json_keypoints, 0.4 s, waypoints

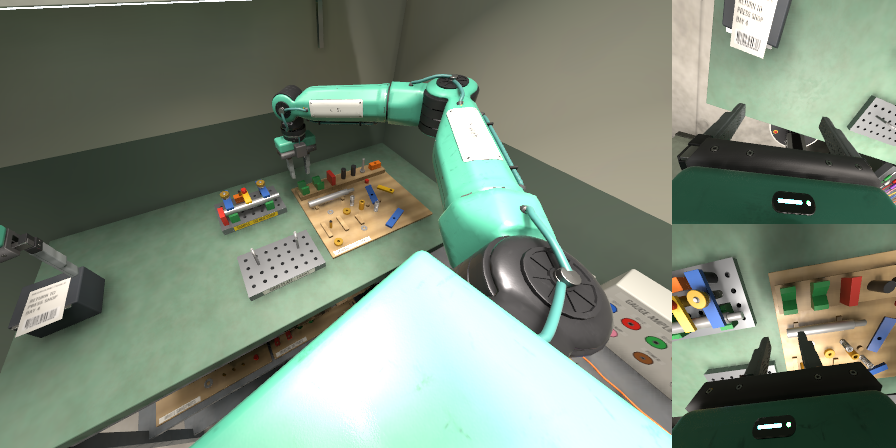R 661 -353 1004, -1 -1 -100, -18 -98 1, 40. L 566 238 1093, 0 0 -100, 0 -100 0, 110. Base. Head -40 48. Camera 116 -51 1439, 51 -43 -75, -64 -77 0
{"right": {"points": [662.1, -352.5, 1123.5, 666.6, -323.7, 1003.3, 655.7, -382.8, 1003.8]}, "left": {"points": [566.6, 237.8, 1213.2, 566.5, 172.8, 1093.2, 566.4, 302.8, 1093.2]}, "base": [0.0, 0.0, 0.000], "head": [-0.695, 0.843]}

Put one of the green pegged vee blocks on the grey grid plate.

{"right": {"points": [701.7, -378.6, 1073.4, 707.9, -350.3, 953.1, 695.4, -409.2, 953.7]}, "left": {"points": [566.5, 237.7, 1213.2, 566.4, 172.7, 1093.2, 566.4, 302.7, 1093.2]}, "base": [-0.1, 0.1, 0.000]}
